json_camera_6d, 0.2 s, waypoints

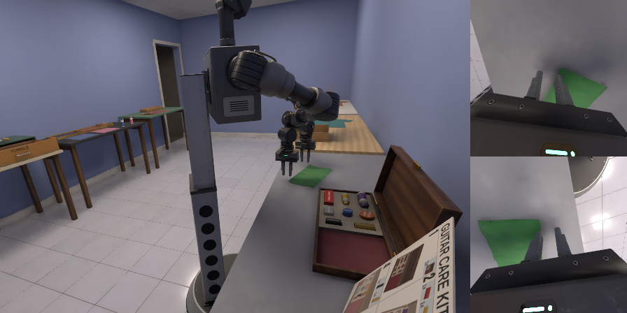R 273 88 1269, 6 95 32, -89 -9 44, 25. L 419 21 1442, 7 95 32, 89 9 -45, 25. Base. Camera 546, -6 -95 -32
{"right": {"position": [0.273, 0.088, 1.269], "rotation": [-0.446, 0.310, -0.840, -0.893, -0.089, 0.441], "gripper": 0.025}, "left": {"position": [0.419, 0.021, 1.442], "rotation": [0.450, -0.311, 0.837, 0.891, 0.087, -0.446], "gripper": 0.025}, "base": [0.000, 0.000, 0.000]}

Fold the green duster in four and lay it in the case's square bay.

{"right": {"position": [0.296, 0.065, 1.247], "rotation": [-0.341, 0.336, -0.878, -0.938, -0.052, 0.344], "gripper": 0.035}, "left": {"position": [0.408, -0.002, 1.423], "rotation": [0.347, -0.301, 0.888, 0.936, 0.052, -0.348], "gripper": 0.035}, "base": [0.000, 0.000, 0.000]}
